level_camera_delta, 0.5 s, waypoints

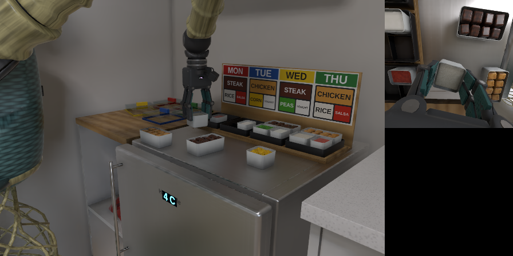R 14 231 985, 0 100 0, -89 1 -46, 56. Base. Camera 315, 0 27 96, 100 1 0

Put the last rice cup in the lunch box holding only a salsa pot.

R528469600500477500498 B500500500
